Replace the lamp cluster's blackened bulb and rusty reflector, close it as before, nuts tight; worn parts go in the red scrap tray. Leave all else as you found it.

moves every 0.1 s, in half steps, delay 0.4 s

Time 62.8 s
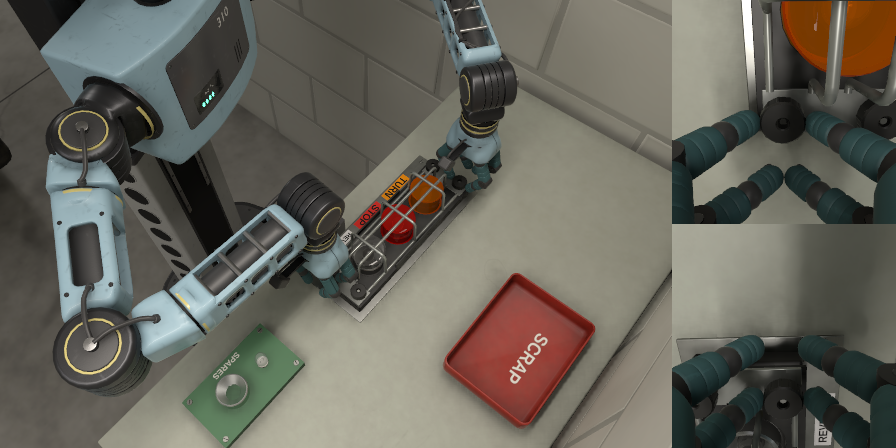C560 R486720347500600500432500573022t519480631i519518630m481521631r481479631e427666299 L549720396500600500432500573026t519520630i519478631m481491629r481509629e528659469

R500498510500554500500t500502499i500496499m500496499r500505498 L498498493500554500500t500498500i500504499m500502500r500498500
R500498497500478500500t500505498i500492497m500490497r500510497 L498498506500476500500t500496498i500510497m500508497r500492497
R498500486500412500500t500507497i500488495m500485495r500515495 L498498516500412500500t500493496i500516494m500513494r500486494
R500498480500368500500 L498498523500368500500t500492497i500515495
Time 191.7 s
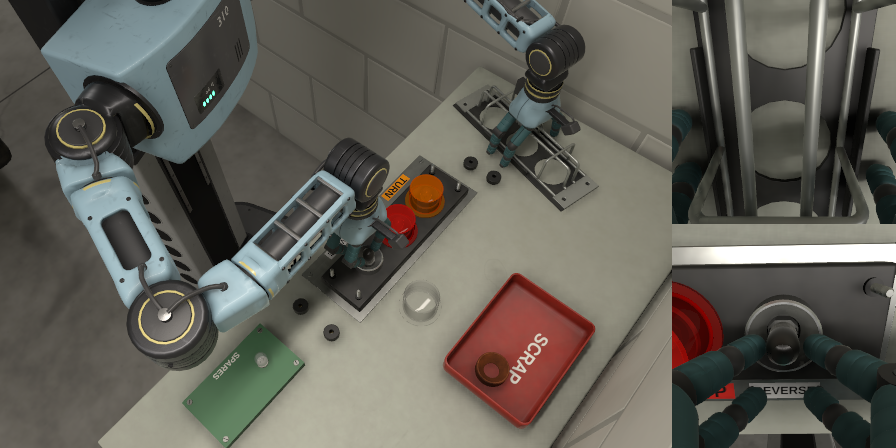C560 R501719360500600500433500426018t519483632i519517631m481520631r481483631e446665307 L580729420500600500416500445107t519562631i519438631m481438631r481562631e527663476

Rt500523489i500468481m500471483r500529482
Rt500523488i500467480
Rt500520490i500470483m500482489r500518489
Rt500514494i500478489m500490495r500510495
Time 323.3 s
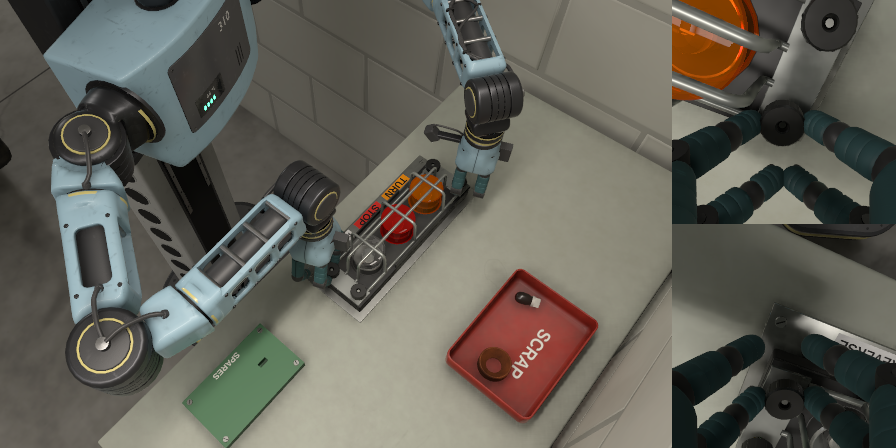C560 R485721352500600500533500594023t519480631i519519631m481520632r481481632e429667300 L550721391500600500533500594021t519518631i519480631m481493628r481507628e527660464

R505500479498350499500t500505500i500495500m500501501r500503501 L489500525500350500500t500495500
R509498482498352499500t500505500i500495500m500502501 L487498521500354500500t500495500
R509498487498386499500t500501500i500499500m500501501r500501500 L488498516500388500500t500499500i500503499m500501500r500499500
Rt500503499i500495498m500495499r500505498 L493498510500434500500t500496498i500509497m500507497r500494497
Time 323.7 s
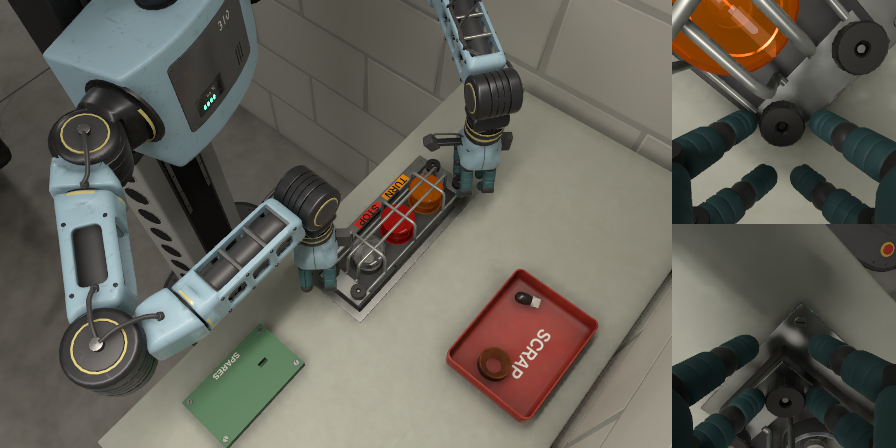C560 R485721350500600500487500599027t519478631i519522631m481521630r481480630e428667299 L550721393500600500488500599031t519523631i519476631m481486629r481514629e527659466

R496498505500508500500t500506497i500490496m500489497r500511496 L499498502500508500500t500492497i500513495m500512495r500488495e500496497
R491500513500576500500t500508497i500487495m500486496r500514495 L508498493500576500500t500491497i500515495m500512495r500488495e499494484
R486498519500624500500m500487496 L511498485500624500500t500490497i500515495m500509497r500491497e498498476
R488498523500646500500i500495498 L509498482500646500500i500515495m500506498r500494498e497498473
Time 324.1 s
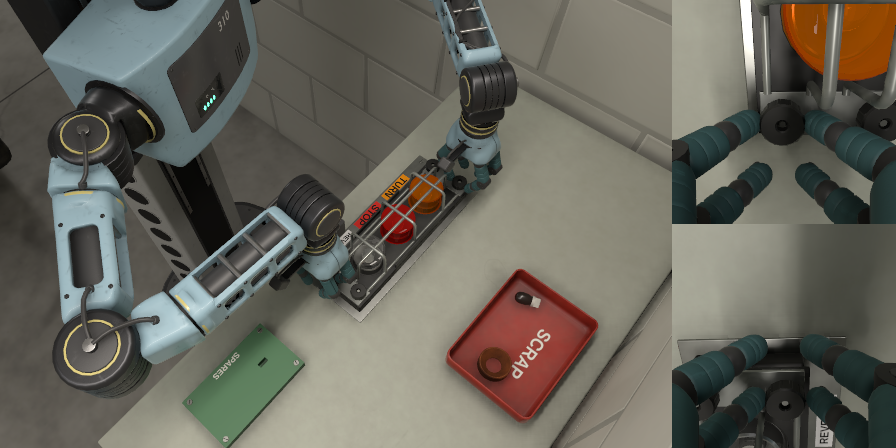C560 R487721347500600500422500563018t519483631i519517631m481522631r481481631e427666299 L549721396500600500423500564023t519518631i519479631m481485631r481515631e528660470

R493498527500652500500 L505498479500652500500
R498500526500648500500r500513495e519504504 L501498478500648500500t500492497i500513496m500505498r500495498
R500498520500614500500t500498501i500502501m500491497r500510497 L497498483500614500500t500497499i500506498m500502499r500498499
Rt500493502i500510503m500497499r500503499 Lt500501500i500499500m500499500r500501500
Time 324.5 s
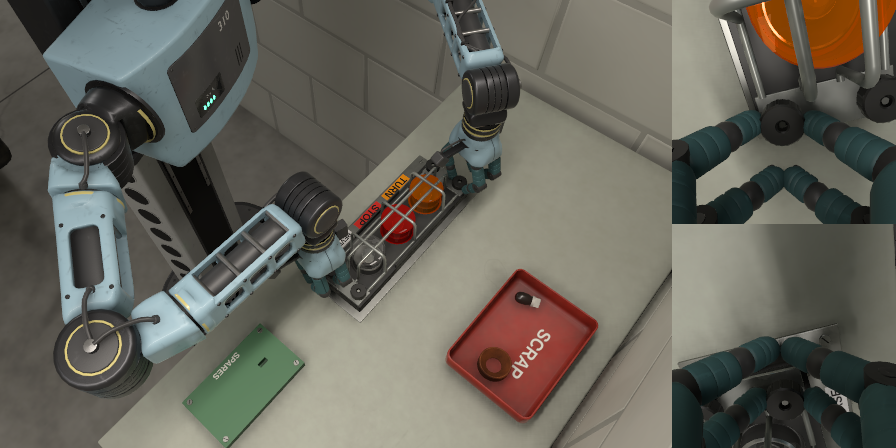C560 R485721348500600500453500588000t519490628i519506627m481519630r481482631e427667299 L550721395500600500453500588020t519517631i519481631m481494628r481506628e528659468

R500498500500492500500t500488502i500516504m500502500r500496500 L498498503500492500500t500503500i500497500m500497500r500503500
R498498489500424500500t500490502i500515503m500503500r500495500 L499498514500424500500t500505500i500496500m500495500r500505500e501496513
R500500480500376500500i500509502 L498498523498376499500i500496500e503498520
R501500478500354500500t500502501i500498501m500498501r500503501 L494500525498354499500t500497500i500504500m500494503r500506503e503496527
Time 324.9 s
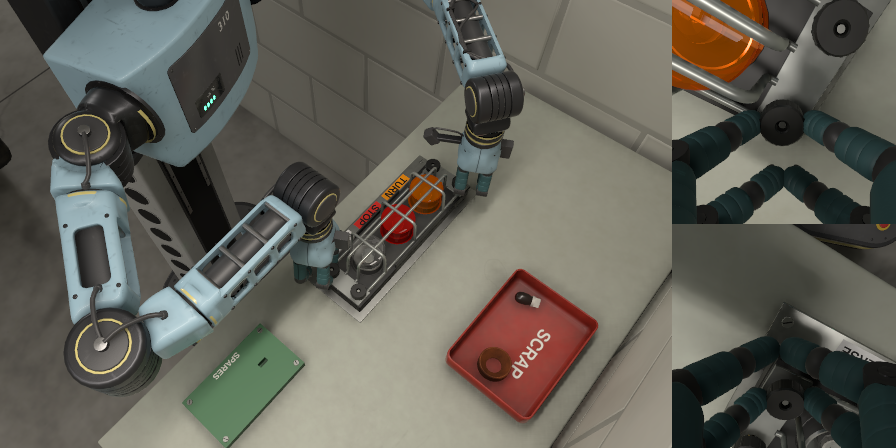C560 R485721352500600499527500596000t519489629i519506627m481519631r481482631e429667300 L550721391500600501527499596021t519517631i519480631m481494628r481507628e527659464

R505500479500348500500t500504500i500497500m500496500r500504500 L489500525500348500500e502498524
R510498483500352500500t500505500i500496500m500496500r500505500 L486500522500352500500
R509498487500386500500t500501499i500499499m500498499r500502499 L488498516500386500500t499500500i500502499m500499500
Rt500503499i500494498m500494498r500507498 L492498511500434500500t500497499i500508498m500506498r500494498
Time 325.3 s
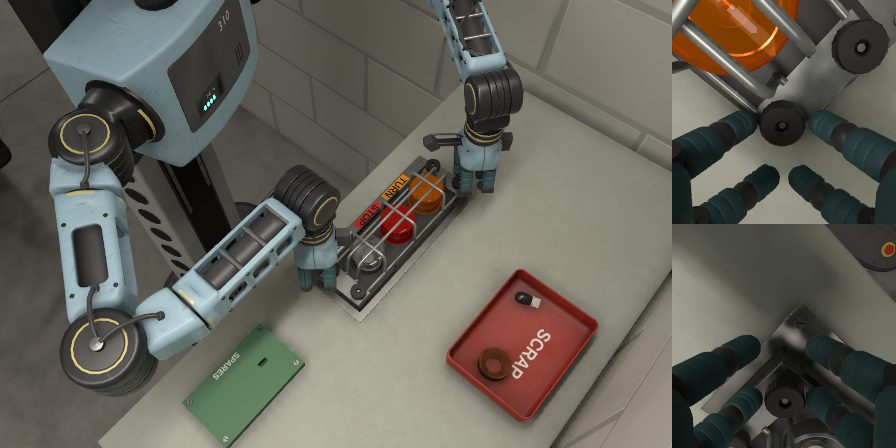C560 R485721350500600500487500599026t519479631i519521631m481522631r481478631e428667299 L550721393500600500488500599030t519522631i519476631m481489628r481511628e527659465

R498498503498508499500t500506498i500490497m500488496r500512496 L499498502500508500500t500493497i500513495m500512495r500488495
R489498512498576499500t500508497i500488496m500485495r500515495 L508498493500578500500t500491497i500515495m500513495r500487495
R486498519500624500500 L511498485500626500500e499500474
R488498523500648500500r500514495 L509498482500648500500t500491498i500515495r500494498e497498473
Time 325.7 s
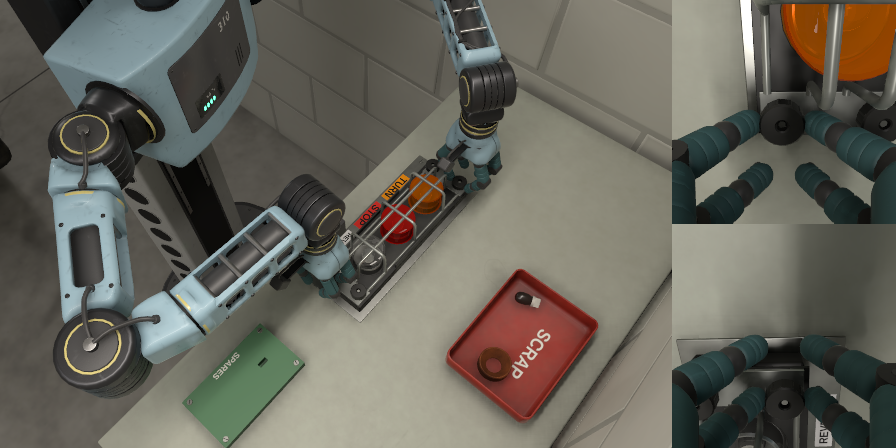C560 R487721347500600500422500563017t519483631i519517630m481520631r481481631e427666299 L549721396500600500423500563023t518519631i519479631m481486631r481515631e528659470

R492498524500652500500i500498499 L505498479499650502500m500506498e497500470
R497498525500648500500 L500498480499646502500t500493498i500513496m500505498r500495498e497500473
R500500520500612500500t500498501i500502501m500489496r500511496 L497498483500612500500t500497499i500506499m500502499r500498499
R501500513500566500500t500492502i500509503m500496498r500503498 L496498492500566500500t500501500i500499500m500499500r500501500
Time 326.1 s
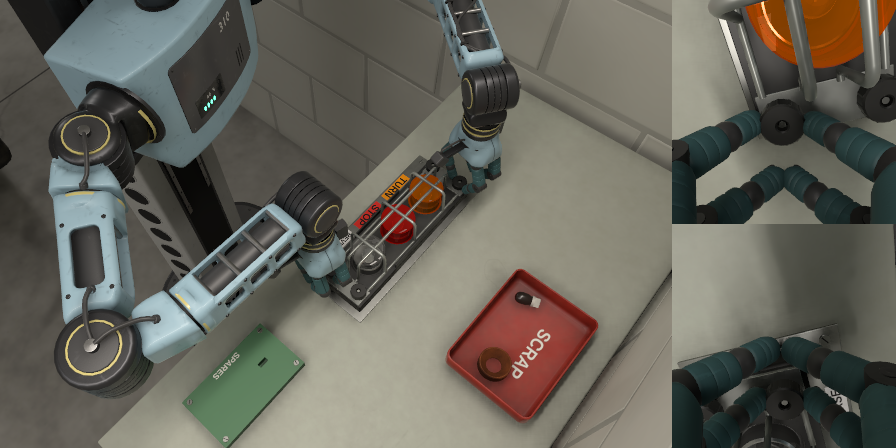C560 R485721348500600500453500588000t519491628i519506627m481519631r481482631e427667299 L550721395500600500454500589020t519517630i519481631m481494628r481506628e528659469

R500498500500492500500t500488503i500515504m500502500r500497500 L496498502500492500500t500503500i500498500m500497500r500503500
R498498489500424500500t500489502i500515503m500503500r500496500 L499500514500424500500t500505500i500496500m500496500r500504500
R500498480500376500500i500510502m500503500r500496500e485488494 L498500523498376499500
R501498478500354500500t500502500i500498501r500503500e486486495 L495500526501354498500t500496500i500505500m500494503r500506503
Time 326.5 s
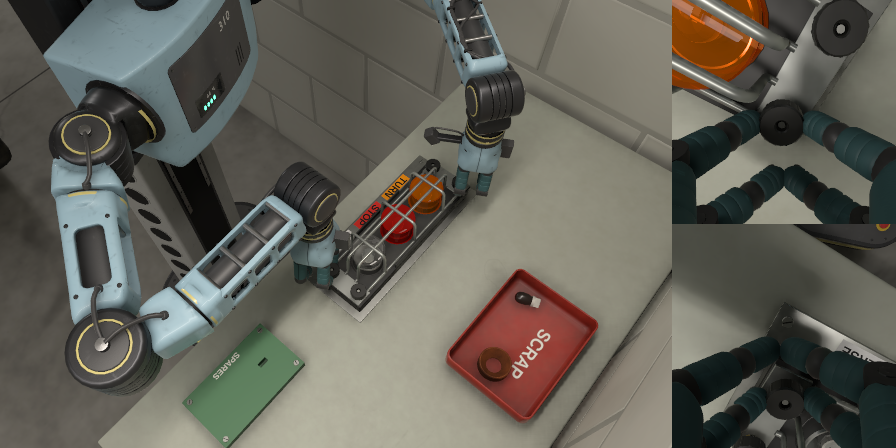C560 R485721352500600500527500596000t519490628i519506627m481519631r481482631e429668300 L550721391500600500527500596021t519517631i519480631m481494628r481507628e527659464

R505500479500350500500i500497500e492486497 L489498525501350498500t500495500
R509498482500352500500i500496500 L486498522500354500500
R509500487500386500500t500504500i500497500r500499500 L488498516500386500500t500499499i500504498m500500501r500499500
Rt500500501i500498500m500498500r500502499 Lt500496498i500510496m500507497r500493497
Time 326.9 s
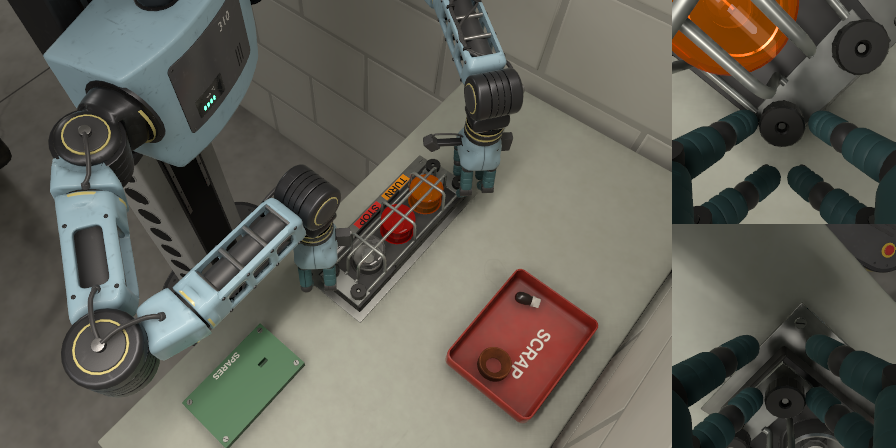C560 R485721350500600500487500599026t519478631i519521631m481522631r481478631e428667299 L550721393500600500488500599029t519522631i519477631m481490628r481511628e527659466

R498498506498508499500t500502499i500494498m500493499r500508498 L500500503500508500500t500492497i500515495m500512495r500488495e500496497
R491498513498576499500t500505498i500490496m500488497r500513496 L508500493500576500500t500491497i500516495m500512495r500488495e499494484
R486498519500624500500t500507497i500488495m500487496r500515495 L509498487500624500500t500494498i500511496m500504498r500496498e499494474
R488498523500646500500 L509498482500646500500t500493498i500511496m500503499r500497499
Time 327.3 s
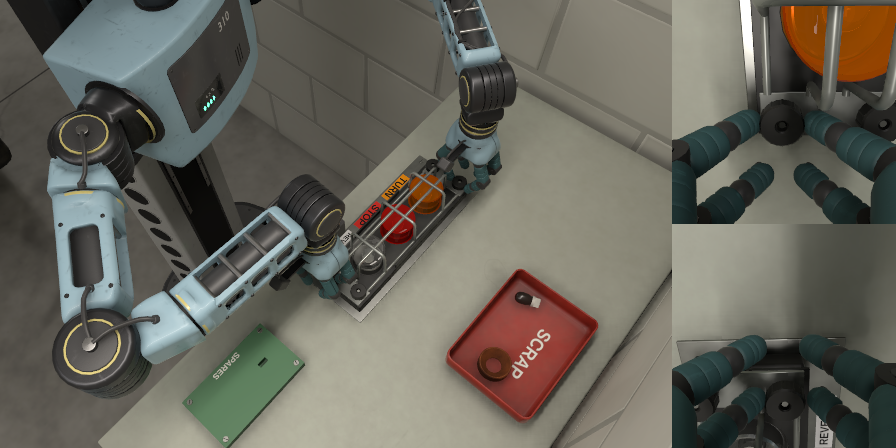C560 R486721347500600500422500563017t519483631i519516631m481523631r481480631e427666299 L549721396500600500423500564023t519519631i519479632m481486631r481514631e528660470

R493498527500652500500i500496498 L504498481499652502500i500513495m500504498r500496498
R495498526500648500500 L500498480499648502500i500512496
R500498520501614498500t500498501i500503501m500491497r500510496 L497498483499614502500t500497499i500505498m500502499r500498499
R501498513501566498500t500493502i500510504m500497499r500503499 L496498492498566499500t500501500i500499500m500499500r500501500
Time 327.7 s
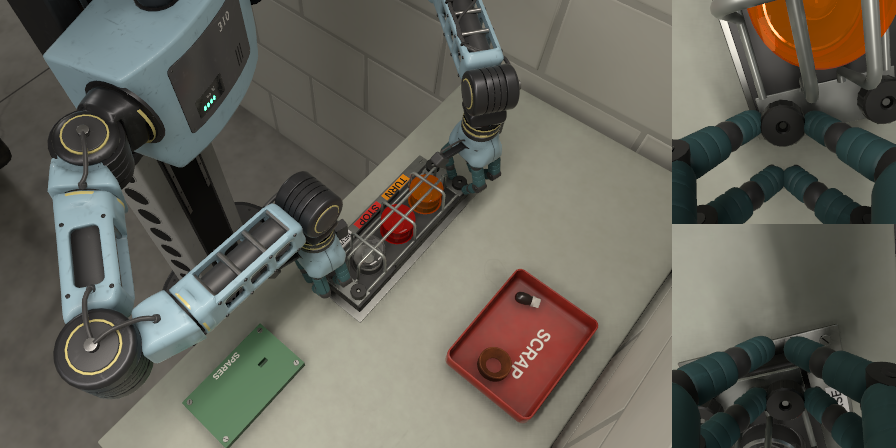C560 R485721348500600500453500588002t519488628i519506627m481519630r481483631e427666299 L550721395500600500453500588021t519518630i519481631m481494628r481507628e528659468

R500498500500492500500t500489503i500516505m500502500r500496500 L498498503498492499500t500503500i500497500m500497500r500503500e501494498
R498498489500424500500i500515504m500503500r500495500e492492497 L499498514500424500500t500504500i500496500m500496500r500504500
R500498480500374500500m500503501r500495500e488488496 L499498522500374500500
R501500478500352500500t500503500i500498500m500498500r500503500e488486496 L497498525500354500500t500497500i500504500m500494503r500506503
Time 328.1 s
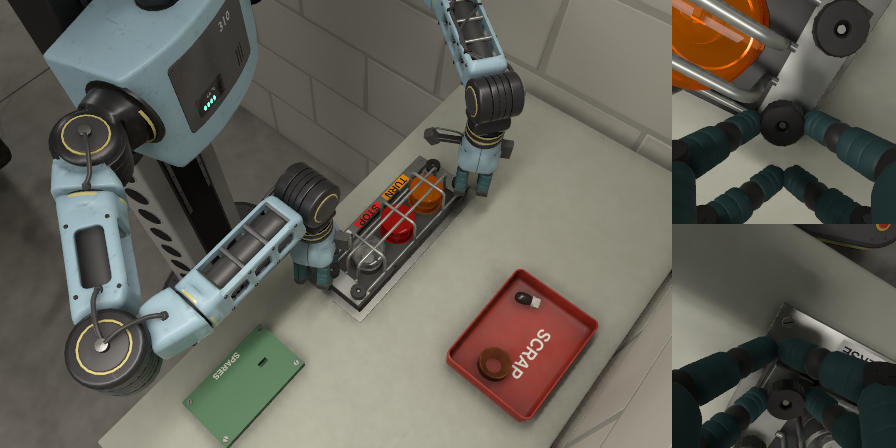C560 R485721352500600500527500596001t519488628i519506626m481520630r481483631e429668300 L550721391499600501527500596022t519518630i519480631m481493628r481507628e527660464

R505500479500348500500t500505500i500495500m500496500 L491500526501348498500
R510498483498354499500m500495500 L486500522500354500500i500505500
R508498489498390499500t500503500m500495500r500499500 L488500516500390500500i500499500
R506498495498436499500i500498499m500497499r500503499 L492500511500436500500t500498499i500506498m500504499r500496499
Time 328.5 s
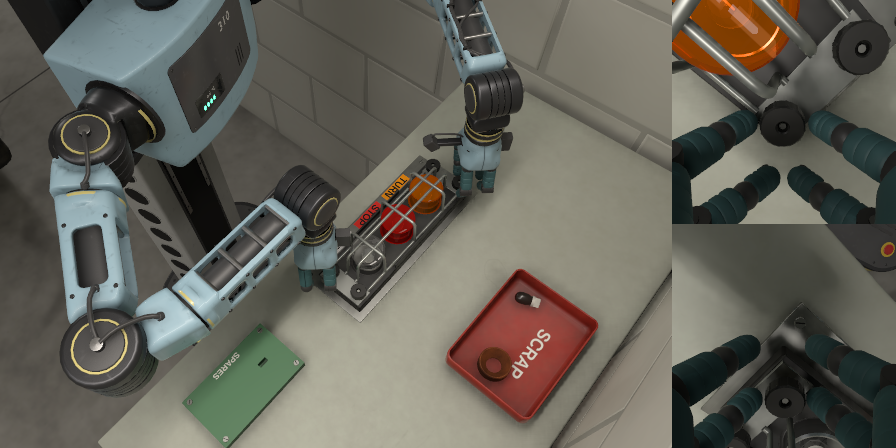C560 R485721350500600500487500599026t519479631i519521631m481522631r481478631e428667299 L550721393500600500488500599029t519522631i519477631m481490628r481511628e527659466

R501500498t500504498i500493497m500492497r500509497 Lt500494498i500512496m500510496r500490496
Rt500507497i500488495m500487495r500515495 L498498503t500492497i500517494m500514494r500487494
Rt500507497i500489496m500486495r500515495 Lt500495499i500511497m500506498r500494498
Lt500498500i500506498m500498501r500502501
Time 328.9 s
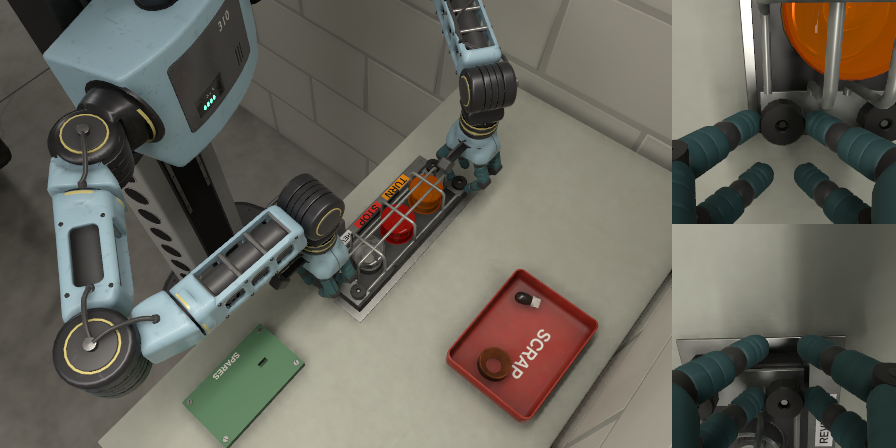C560 R486721347500600500423500564015t519484631i519516631m481519631r481480631e427666299 L549721396500600500423500564024t519519631i519479631m481486631r481514631e528659470

Ri500497499
Rt500501500
R496498502t500496501i500505502m500493498r500507498 Li500507498
Rt500494502i500508503m500497499r500504499
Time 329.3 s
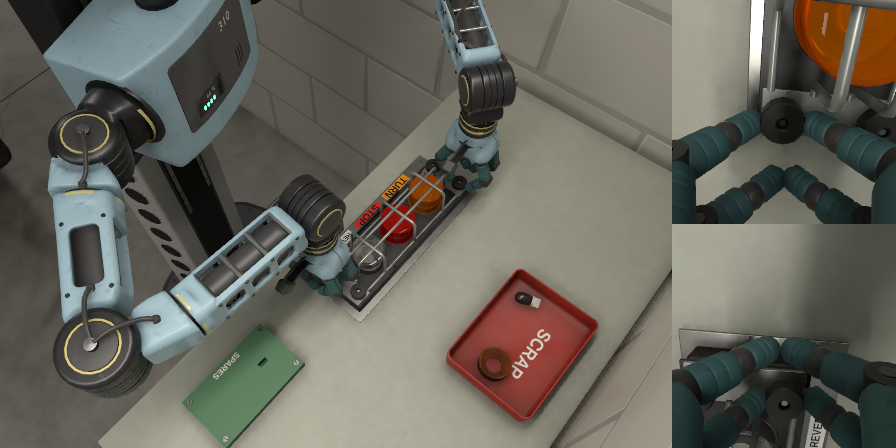C560 R487721347501600500419501558000t519491628i519505627m481519631r481482631e427666299 L549721396500600500419500559021t519518630i519480631m481493628r481507628e528659470

Rt500498501i500504502m500493498r500508498
Rt500504499i500496498m500487495r500514495
Ri500493497m500486495r500515495
hold
hold
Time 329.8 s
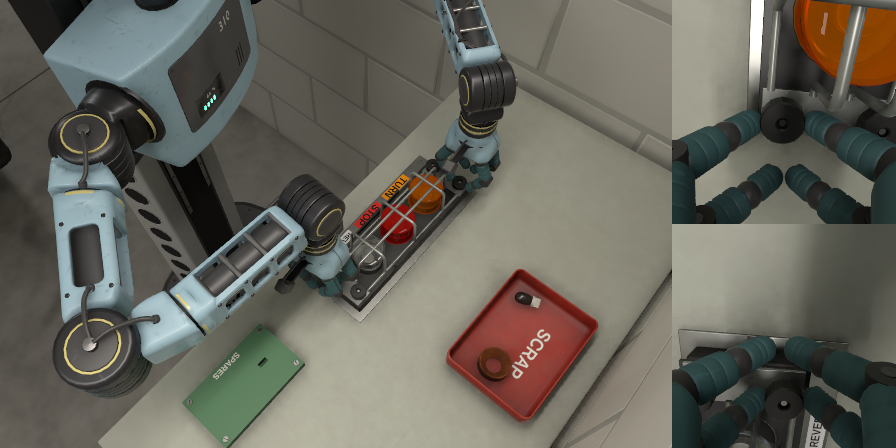C560 R487721347501600500419501559006t519487629i519509629m481519631r481481631e427666299 L549721396500600500419500559022t519518631i519480631m481492629r481509629e528659470

R492498507500546500500 L502498497500546500500
R488498513500592500500 L507498490500592500500
R486500519500632500500 L509498484500632500500e498504476
R488500523500646500500 L507498480500646500500t500496499i500508498m500501500r500499500e497498473
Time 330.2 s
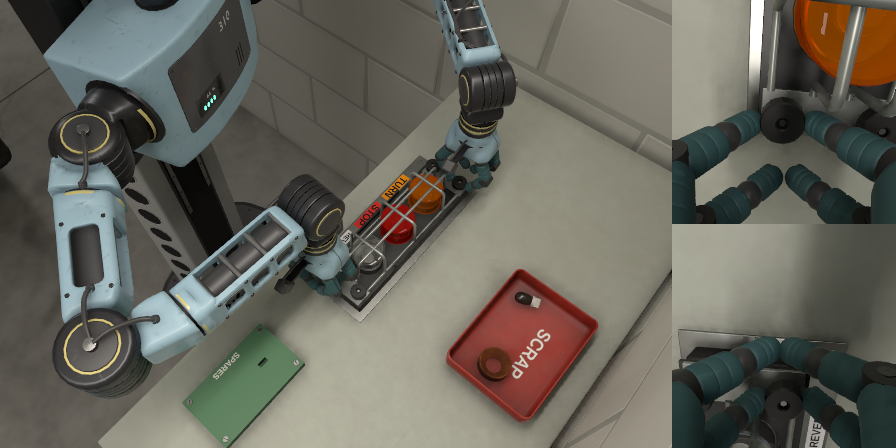C560 R487721347501600500419501559000t519491628i519505627m481518631r481482631e427666299 L549721396500600500419500559022t519518631i519480631m481492629r481509629e528659470

R492498524500650500500 L504498478500650500500t500495498i500510497m500503499r500497499e497496470
R497498525503642500500 L498500479499642502500t500496499i500508498
R499498519503604500500t500497501i500503501m500491497r500510497 L496498485499606502500t500499500i500503499m500500499r500500499
R498500509500554500500t500491502i500511503m500498499r500502499 L495498494500554500500t500502500i500499500m500498500r500502500
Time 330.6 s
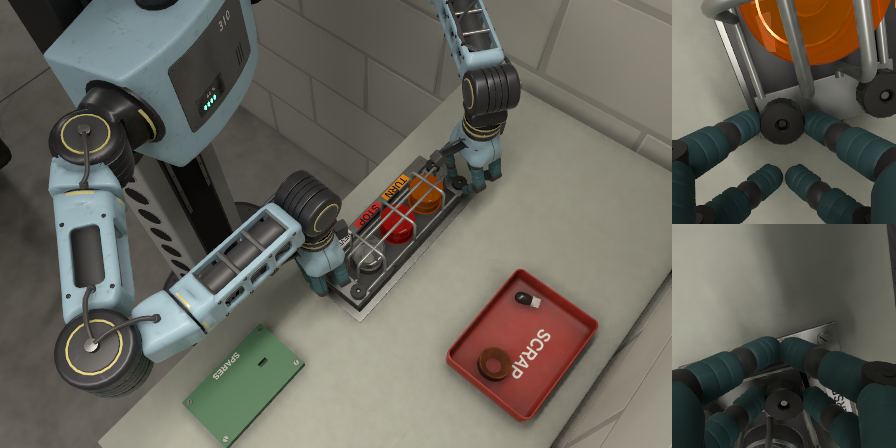C560 R485721349500600499457501590000t519491628i519505627m481518631r481482631e427666299 L550721395500600500457500590022t519518631i519480631m481492629r481509629e528659468

R497498498500478500500t500488502i500516504m500503500r500496500e500494500 L496498505498478499500t500504500i500496500m500495501r500505501
R497498488500412500500t500490502i500514503m500503500r500495500 L498498516501412498500t500504500i500496500m500495501r500506501
R500498480500368500500i500509502 L498498523500368500500m500494501r500506501
R504500478500352500500t500504500i500497501m500496500r500504500 L494500525500352500500t500496500i500505500m500496502r500504502e502498524
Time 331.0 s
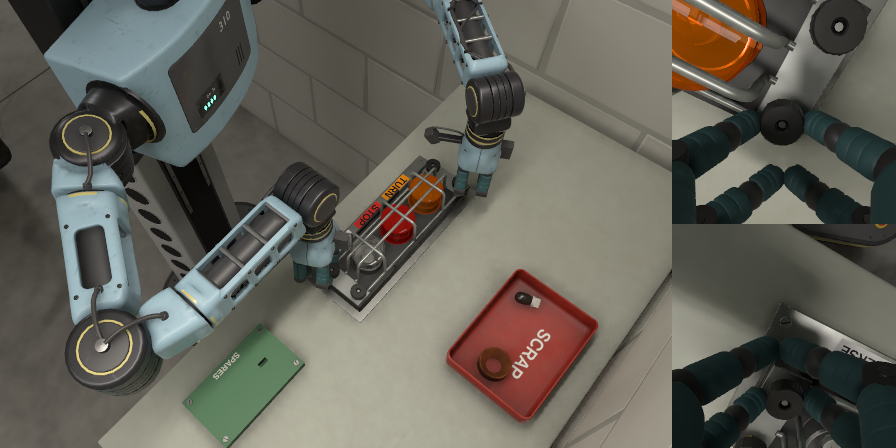C560 R485721352500600500528500596001t519489629i519506627m481519631r481482631e429668300 L550721391499600500529500596022t519518631i519480631m481493628r481508628e527659464

R508500479500350500500t500505500i500496500r500504500 L489500525500348500500t500496500i500505500m500497502e502496524
R510500483498358499500t500505500i500495500r500505500 L487500521500358500500t500496501i500505500e502492521
R508498489498396499500t500501500i500499500m500499500r500502500 L488498516500396500500t499500500i500502499e502496511
R505498496498446499500t500503499i500494498m500494498r500507498 L494498508500448500500t500497499i500507498m500506498r500495498e500498503
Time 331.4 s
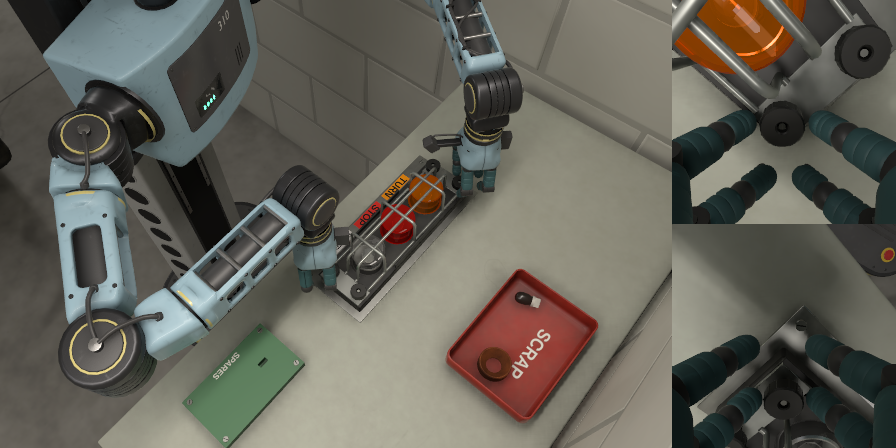C560 R485721350500600500483500599026t519478631i519521631m481522631r481478631e428667299 L550721393500600500483500599030t519522631i519476631m481487629r481514629e527660466

R496498505500522500500t500506498i500490496m500489496r500512496 L503500500500524500500t500493497i500513496m500512496r500489496
R489498515500588500500t500507497i500487495m500486495r500515494e506496502 L509500492500588500500t500491497i500515495m500513495r500487495
R486498522500632500500i500491496 L511498485500630500500t500491497m500509496r500491496
R489498525500650500500 L509498482500648500500t500490497i500515495m500507497r500493498
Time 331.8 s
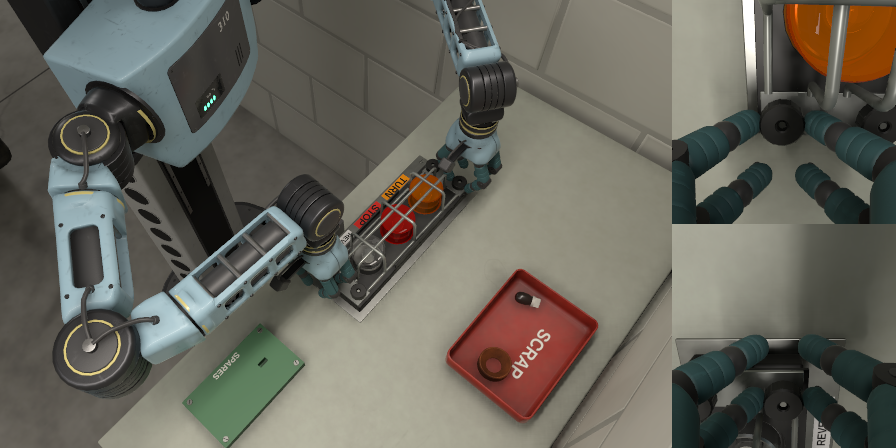C560 R486721347500600500422500562016t519484631i519516631m481519631r481480631e426666299 L549721396500600500422500562023t518519631i519479631m481485631r481515631e528659470

R494498528500652500500i500499499 L504498481500650500500r500494498e497500473
R498498526500644500500 L500498480499642502500t500493497i500512496m500505498r500495498e496498475
R501498518500606500500t500497501i500504502m500491497r500509497 L496498485499604502500t500498499i500504499m500502499r500499499
R501498508501556498500t500492502i500511504m500498499r500502499 L498498493500554500500t500502500i500499500m500499500r500501500
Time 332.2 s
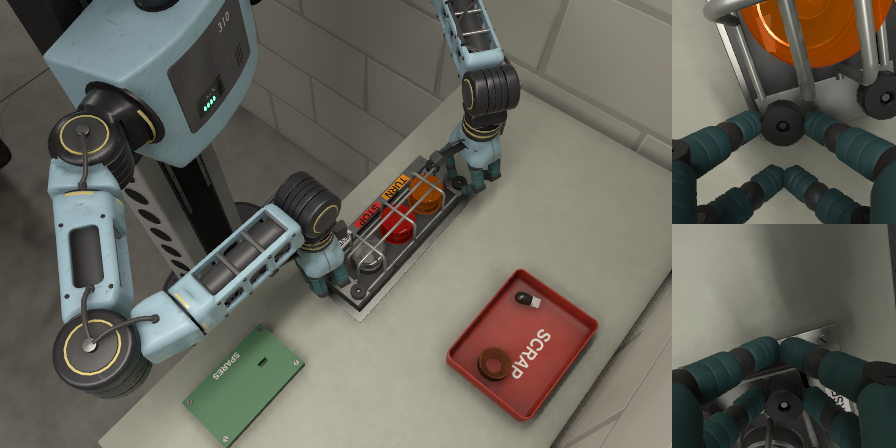C560 R485721348500600500456500590000t519490628i519505626m481518631r481482631e427666299 L550721394500600500457500590020t519517631i519481631m481494628r481507628e528659468

R500498497501478498500t500488502i500516504m500503500r500496500 L498498506498478499500t500503500i500497500m500497500r500503500
R498498486500414500500t500490502i500514503m500504500r500496500 L500498517500412497500t500504500i500496500m500495500r500504500
R500498480500370500500r500496500 L498500523500368500500r500504500e503498520
R504498478498352499500t500503501i500497501m500496501r500504501 L494500525500352500500t500496501i500506500m500494503r500506503
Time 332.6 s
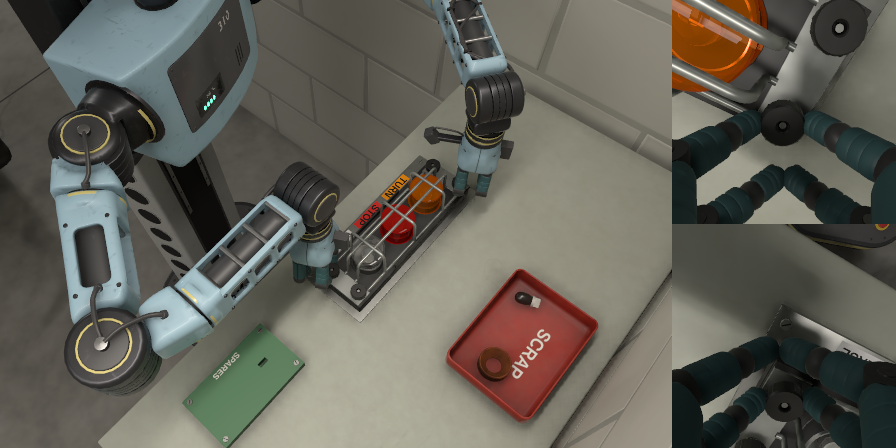C560 R485721352500600500527500596001t519489629i519506627m481519631r481482631e429667300 L550721391499600500529500596021t519518631i519480631m481494628r481507628e527659464

R508500479498350499500i500496500m500496500r500504500 L489500525500350500500t500496501i500506500m500495503
R510498483498358499500t500505500i500496500m500495500r500505500 L485498521500358500500t500495500
R508498489500396500500t500501499m500498499r500502499 L488498516500396500500t500498499i500504499m500501500r500499500
R505498496500446500500t500503499i500494498m500493498r500507498 L493498510500446500500t500495497i500510496m500508497r500493497
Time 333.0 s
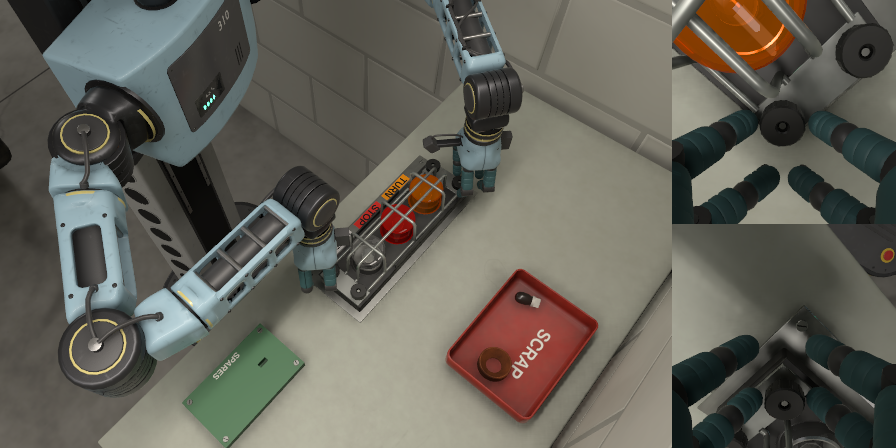C560 R485721350500600500483500599026t519478631i519521631m481522631r481478631e428667299 L550721393500600500483500599029t519522631i519477631m481489628r481511628e527659466

R497500508500522500500t500506498i500490496m500488496r500513496e504494501 L503498500500522500500t500492497i500515494m500513495r500487495
R489500515498588499500t500508497i500488495m500485494r500515494 L509498492500588500500t500491497i500516494m500512495r500488495
R486498522498632499500 L511498485500632500500t500491497e498500476
R488498526500650500500m500486495 L509498482500650500500t500490497e497498473
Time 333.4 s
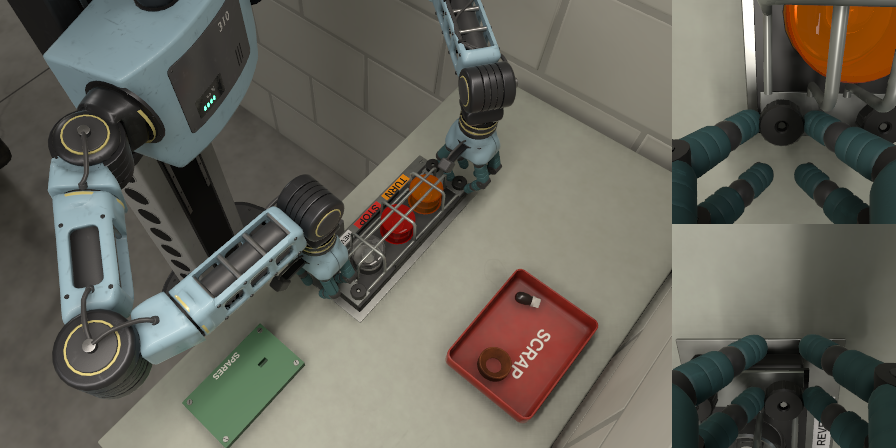C560 R486721347500600500422500562017t519483631i519516631m481519631r481480631e426666299 L549721396500600500422500562022t519518631i519480632m481486631r481514631e528659470

R494498528500652500500i500498500r500514495 L503498480499650502500e498496469
R498498526500644500500t500499500i500499500 L500498480499642502500t500493498i500512496m500505498r500495498
R501498518500606500500t500497501i500504502m500490497r500510497 L498498486499604502500t500498499i500504499m500502499r500498499
R501498508501556498500t500492502i500511503m500498499r500502499 L496498495500554500500t500501500i500499500m500499500r500501500
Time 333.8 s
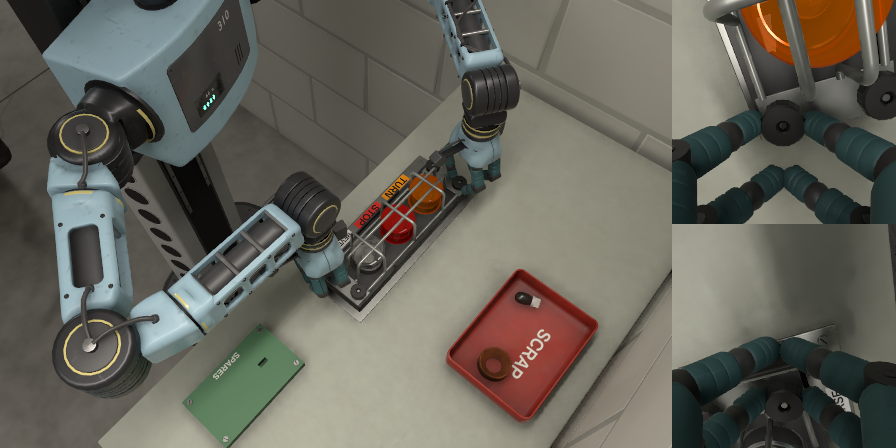C560 R485721348500600500456501590000t519490628i519505626m481518631r481482631e427666299 L550721394500600500457500590020t519517631i519481631m481494628r481506628e528660468

R500498497501480498500t500489503i500516504m500503500r500496500 L498498506501478498500t500503500i500497500m500497500r500503500
R498498486500414500500t500491502i500514503m500504500r500496500 L498498516501412498500t500505500i500496500m500495500r500505500
R500498480500370500500m500503500r500496500e488488496 L498498523500368500500m500496500r500504500e503498520
R504500478500352500500t500504500i500497501m500496500r500504500e490490497 L494500525500352500500t500496500i500506500m500494503r500506503e504494525
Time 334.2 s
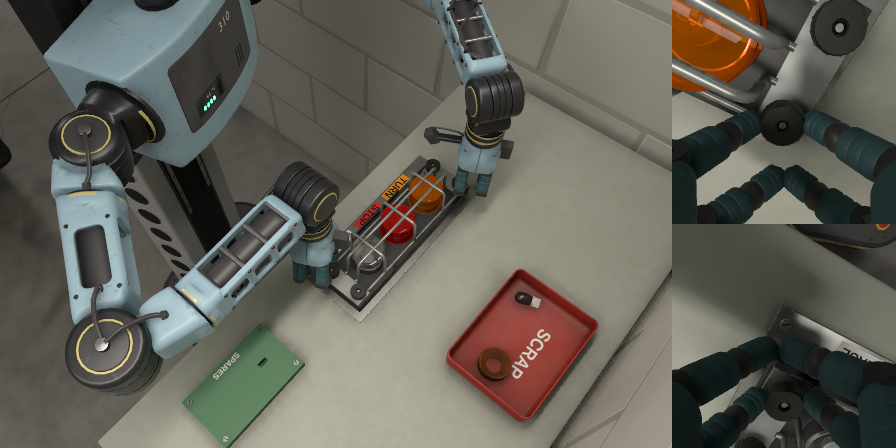C560 R485721352500600500527500596002t519488628i519506627m481518631r481482631e429668300 L550721391499600500529500596021t519518631i519480631m481494628r481507628e527659464

R508500479500350500500t500504500i500496500r500504500e492490497 L489500525500350500500t500496500i500506500
R510500483498358499500t500504500i500496500r500504500e500492500 L487498521501358498500t500496501
R508498489498396499500t500499500i500499500m500499500r500501500 L488498516501396498500t499500500i500503499
R505498496498446499500t500502499i500495498m500494498r500506498 L493500510500446500500t500496498i500509497m500506498r500495498
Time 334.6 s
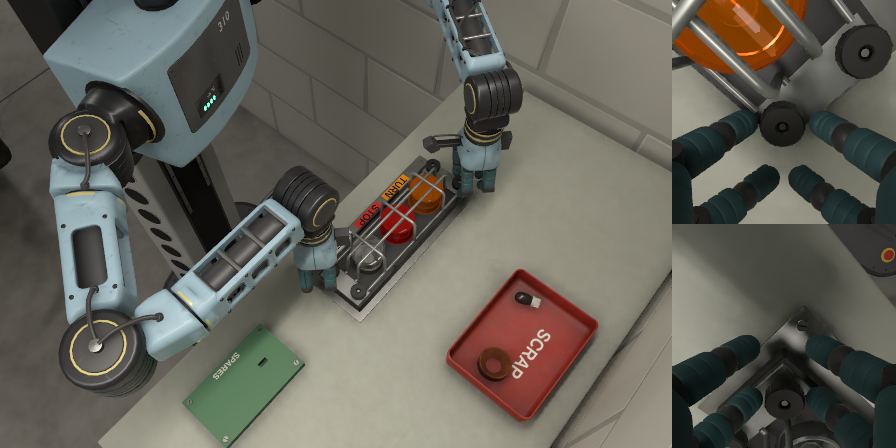C560 R485721350500600500483500599026t519479631i519521631m481522631r481478631e428667299 L550721393500600500483500599029t519522631i519477631m481489628r481511628e527660466

R497498508500524500500t500506498i500490496m500488496r500512496 L502500501500524500500t500492497i500514495m500511496r500489496
R489498515500588500500t500508497i500487495m500485494r500515494 L509500492499588502500i500514495m500511496r500489496
R486498522500632500500 L511498485499632502500t500496499i500509497m500502499r500497499
R489498525500648500500i500495498r500514495 L509498482499648502500t500497499i500508498r500502501
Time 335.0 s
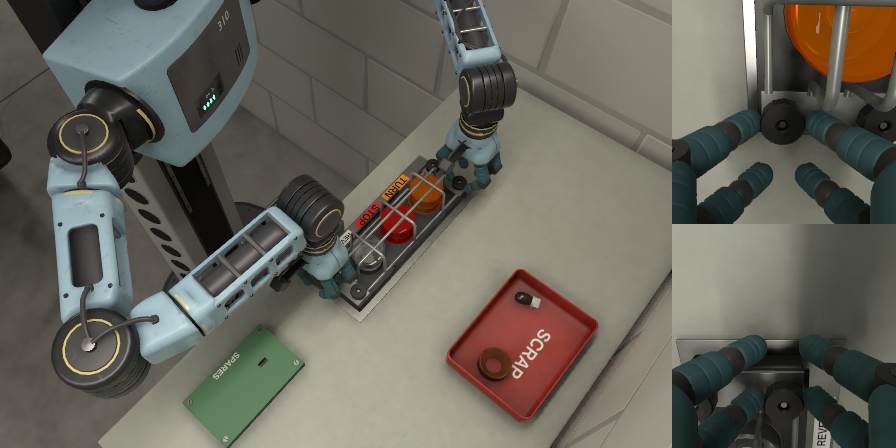C560 R486721347500600500422500562018t519482631i519517631m481519631r481480631e427666299 L549721396500600501422500562023t518519631i519479632m481485631r481515631e528658469

R495498526500652500500t500501500 L503498480498650499500t500496499i500509497m500499500r500501500e498498472
R498498526500644500500e520508507 L500500480498642499500t500494498i500511496m500502499r500498499
R501498518500604500500m500486495e515502503 L498498486498602499500i500513496m500504499r500496499
R502498511500558500500 L498498493500556500500t500492497i500514495m500505498r500495498
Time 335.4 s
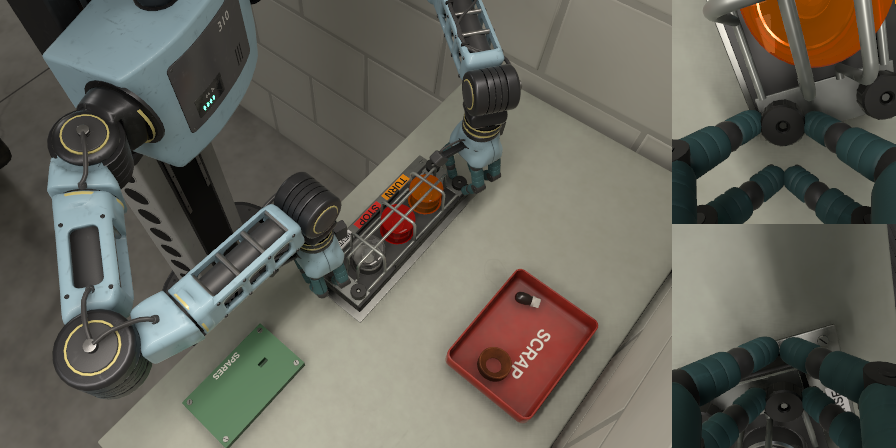C560 R485721348500600500456500590000t519490628i519505626m481518631r481482631e427666299 L550721394499600500457499591021t519518631i519481631m481493628r481508628e528659468

Li500515494m500506497r500495497
Lt500492497
Lt500495499i500511497m500501500r500499500
Lt500494498i500512496m500502499r500498499
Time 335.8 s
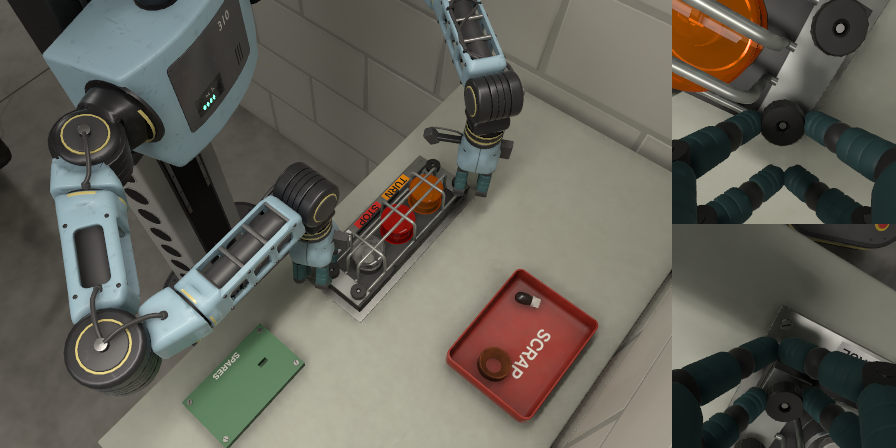C560 R484721352500600500527500596000t519490628i519505626m481518631r481482631e429668300 L550721391500600500528500596021t519518630i519481631m481493628r481507628e527659464

Lt500495498i500510497m500501500r500499500
Lt500496499i500507498m500499500r500501500
R500498500498504499500t500498500i500503501m500489496r500510496 L498498503500502500500t500499500i500503499
Rt500493502i500510504m500497499r500503499 Lt500501500i500499500
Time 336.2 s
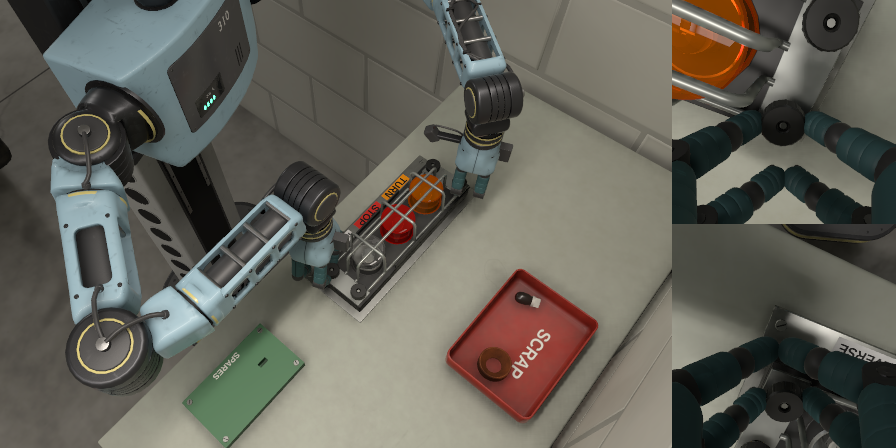C560 R485721352500600500531500595000t519490628i519505626m481518631r481482631e429667300 L550721391500600500533500595021t519518631i519481631m481494628r481507628e527659464

R499498494498468499500t500489503i500516504m500503500r500497500 L498500509500466500500t500503500i500497500m500498500r500502500
R499498487500418500500t500490503i500515504m500504501r500496501 L501500516500418500500t500504500i500496500m500496500r500504500
R500498480500376500500t500494501r500496500 L499500522500374500500t500503500
R504500478500354500500t500503500i500498501m500497500r500502500 L495500524500354500500t500497500i500504500m500494503r500505503e503498520
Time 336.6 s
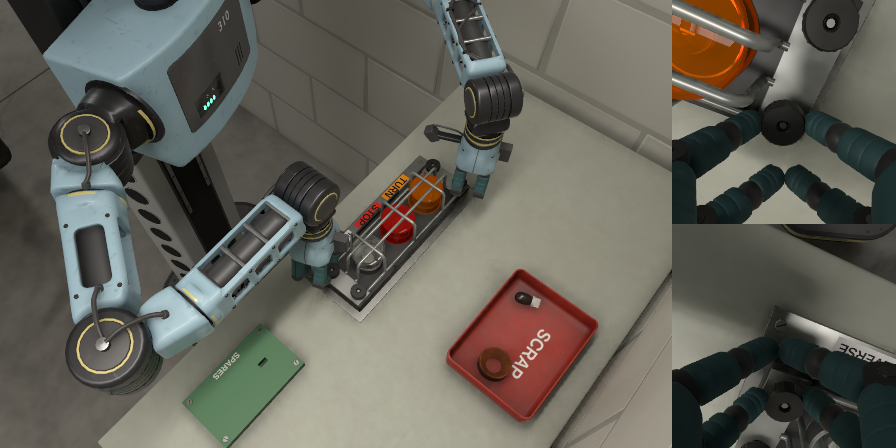C560 R485721352500600500532500595001t519489628i519506627m481518631r481482631e429667300 L550721391500600500533500594022t519519631i519480631m481493628r481508628e527659464

R507500480500350500500t500505500m500494500r500505500 L489498525500350500500m500495503
R510500483498354499500t500505500r500504500e498490499 L486498522500354500500i500505500
R508498489498388499500t500501500i500499500m500498500r500501500 L488498516500388500500t500496501i500500499
R505498494498434499500t500502499i500495498m500494498r500506498 L492500511500434500500t500497499i500507497m500505498r500495498
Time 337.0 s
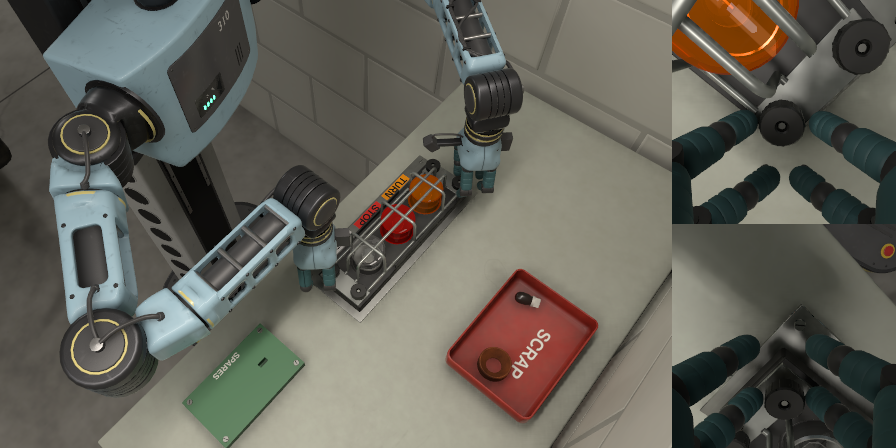C560 R485721350500600500487500599026t519478631i519521631m481522631r481478631e428667299 L550721393500600500488500599029t519522631i519477631m481489628r481512628e527659466

R498498503500508500500t500506498i500489496m500487495r500513496 L499500502500508500500t500493497i500514495m500512495r500488495
R489498512500576500500t500510495i500483492m500481491r500519492 L508500493500576500500t500489495i500521492m500518492r500482492
R486498519500624500500t500509496i500485493m500480491r500520492 L511498485500624500500
R488498523500646500500i500491496m500481492 L509498482500646500500t500488495i500520492m500511495
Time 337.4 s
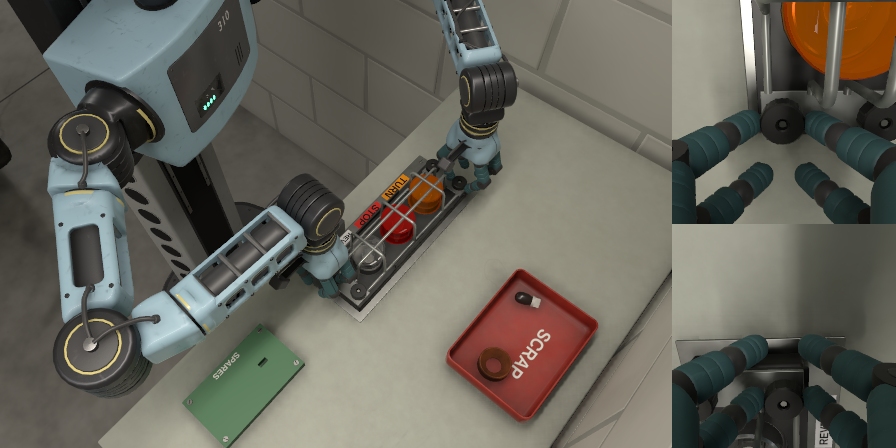C560 R486721347500600500423500563016t519483631i519516631m481519632r481480631e427666299 L549721396500600500423500564023t518518631i519479631m481485631r481515631e528659470

R494498525500652500500t500502500i500497499m500483493r500517493 L504498478500652500500e497500470
R498498526501648498500t500496502i500507503m500493498r500507498e516504505 L498498479499648502500t500490497i500517494m500509496r500491496e497498470
R501498518501614498500t500494503i500509504m500496499r500504499 L497498483500614500500t500496499i500507498m500504498r500496498
Rt500496501i500507502m500494498r500505498 L496498492500566500500t500501500i500499500m500499500r500501500
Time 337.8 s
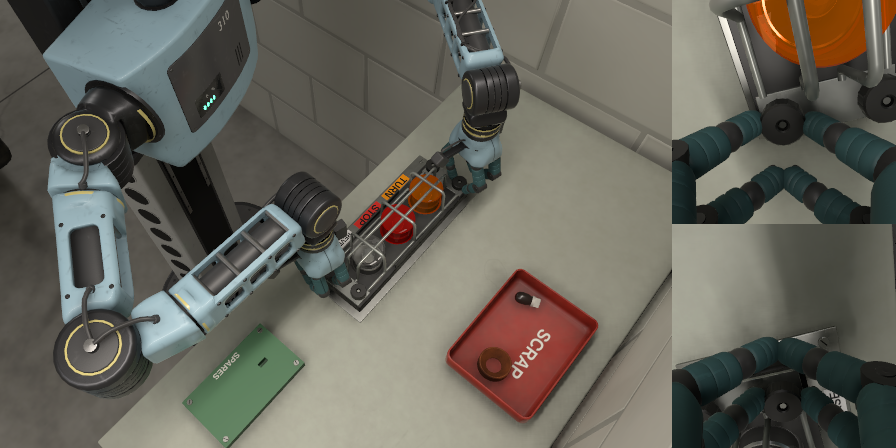C560 R485721348500600500452500588000t519491627i519503626m481517631r481481631e427666299 L550721395500600500453500588020t518517630i519481630m481494627r481506628e528659469

R502498504500528500500t500503499i500496498m500486495r500513495 L498498503500492500500t500503500i500497500m500497500r500503500
Rt500508496i500488494m500480491r500519492 L499498514500424500500t500504500i500496500m500496500r500504500
Rm500480492 L499500522500376500500e502496521
Rt500504498i500493497r500518493 L494500525500354500500t500498500i500503500m500493503r500506503
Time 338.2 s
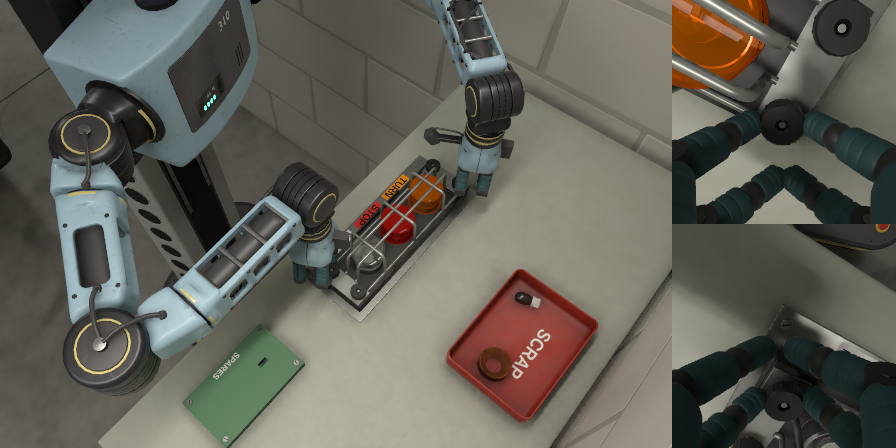C560 R484721352500600500526500597006t519487630i519509629m481518631r481481631e429667299 L551721391500600500527500596021t518517630i519480631m481494628r481507628e527659464

Rt500498501i500501501m500487495r500511496 L489500525500348500500
Rt500493503i500509504m500496499r500503500 L487498521500352500500t500496501i500505501
L489500515500388500500t500497501i500499500
Rt500499501i500502501m500490497r500508498 L493500510500434500500t500499500i500504499m500501500r500499500
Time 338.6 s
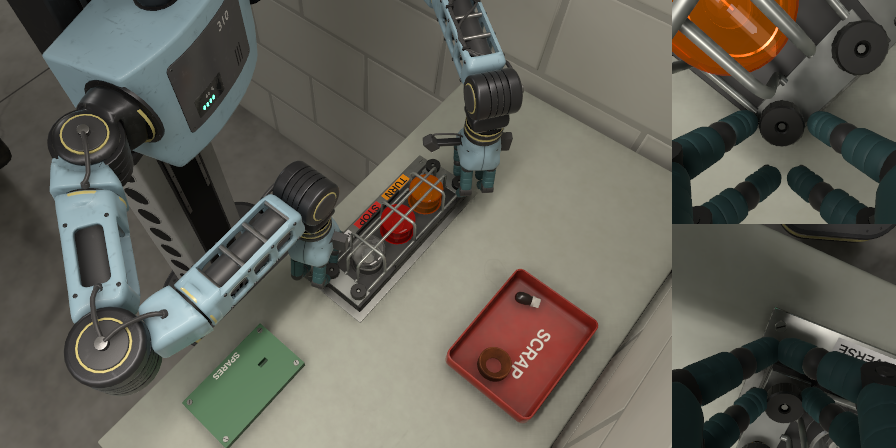C560 R484721352500600500532500595000t519491627i519504626m481518631r481483630e429667300 L550721393500600500488500599028t518521630i519477631m481490628r481510628e527660466

Rt500507497i500491496m500482493r500516494 L500500500500510500500t500495498i500511496m500509497r500491497e500498497
Rt500509496i500488494m500479492r500519492 L508500493500576500500t500490495i500518493m500516493r500484493e500496483
Rm500480492 L511500485500626500500t500489495i500520492m500517492r500483492e498496479
Rt500502499i500497498m500482493r500516493 L510498480500646500500t500488495i500521492m500513494r500487494e497502473
